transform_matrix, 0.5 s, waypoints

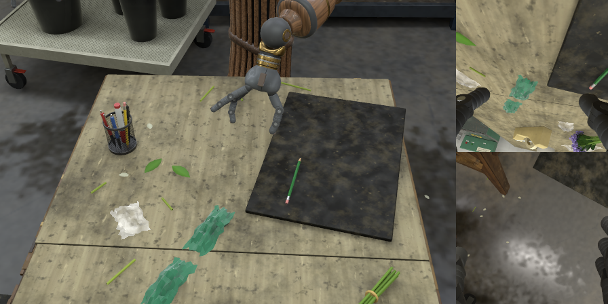R 692 -249 1080, 19 30 -93, 95 -31 9, 126, tips 0 -75 145, 23 74 147, 0 74 147, -23 74 147. L 548 687 1024, 52 19 -83, -56 81 -17, 89, tips 0 57 146, 23 -102 129, 0 -50 147, -23 -102 129. Camera 1284 1515 1927, -46 -58 -67, -76 64 -4
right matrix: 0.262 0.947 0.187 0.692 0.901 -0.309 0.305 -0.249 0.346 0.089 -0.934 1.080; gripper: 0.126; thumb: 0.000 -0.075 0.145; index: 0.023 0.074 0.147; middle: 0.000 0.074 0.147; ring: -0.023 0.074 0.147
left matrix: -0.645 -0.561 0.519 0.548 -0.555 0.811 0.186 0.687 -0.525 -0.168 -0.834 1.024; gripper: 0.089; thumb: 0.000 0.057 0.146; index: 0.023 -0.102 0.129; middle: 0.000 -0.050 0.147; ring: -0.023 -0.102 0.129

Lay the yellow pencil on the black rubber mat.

right matrix: 0.263 0.946 0.187 0.691 0.900 -0.311 0.304 -0.251 0.346 0.088 -0.934 1.080
left matrix: -0.592 -0.584 0.556 0.595 -0.555 0.795 0.244 0.617 -0.585 -0.164 -0.795 1.071; gripper: 0.054; thumb: 0.000 0.042 0.145; middle: 0.000 -0.027 0.147
